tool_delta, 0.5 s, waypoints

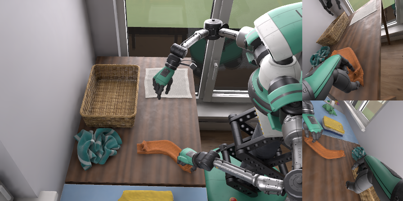R 59 969 968, -6 100 -7, -66 -9 -75, 25, tips 15 19 124, 15 75 126, 6 43 74, -10 40 66, -21 39 60. L 166 1125 678, -4 100 3, 60 5 -80, 23, tips 15 -17 125, 15 -66 125, 6 -44 74, -10 -40 66, -21 -39 60. Base. Camera 1141, 0 72 69, 100 0 0

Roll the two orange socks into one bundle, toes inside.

R499500501500500500500t500500500i500500500m500500500r500500500l500500500 L500493503500500500486t500490499i500509500m500500500r500500500l501500499 B500500500
